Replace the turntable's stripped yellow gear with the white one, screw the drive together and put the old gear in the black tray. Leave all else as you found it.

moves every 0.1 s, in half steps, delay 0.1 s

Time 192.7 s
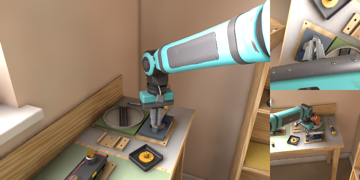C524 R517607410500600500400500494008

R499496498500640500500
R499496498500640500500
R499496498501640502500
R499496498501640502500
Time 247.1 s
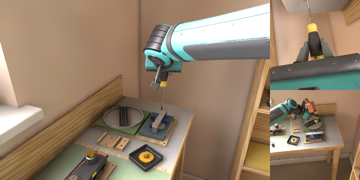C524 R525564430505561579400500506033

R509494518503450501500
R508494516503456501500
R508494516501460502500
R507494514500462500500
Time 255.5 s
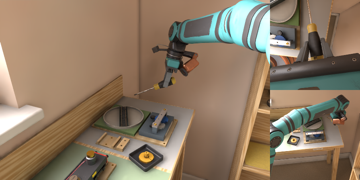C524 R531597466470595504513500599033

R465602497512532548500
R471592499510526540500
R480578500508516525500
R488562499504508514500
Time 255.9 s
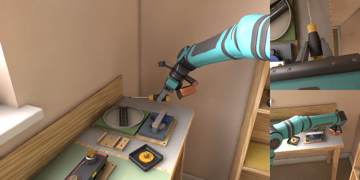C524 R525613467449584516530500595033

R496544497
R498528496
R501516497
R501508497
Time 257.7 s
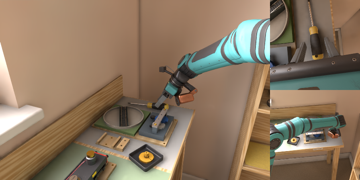C524 R525612466447583517531500595052

R544414481
R561412471
R575410467
R574414465
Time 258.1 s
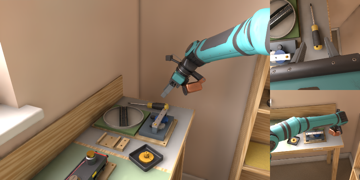C524 R534598463447583517531500595052

R561430471
R545448479
R525472488
hold
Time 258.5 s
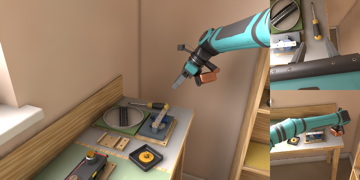C524 R543588459447583517531500595052

R503494496
hold
hold
hold
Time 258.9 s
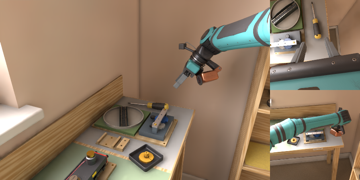C524 R543588459447583517531500595052

hold
hold
hold
hold
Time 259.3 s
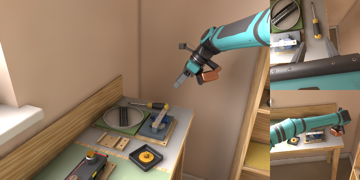C524 R543588459447583517531500595052

done
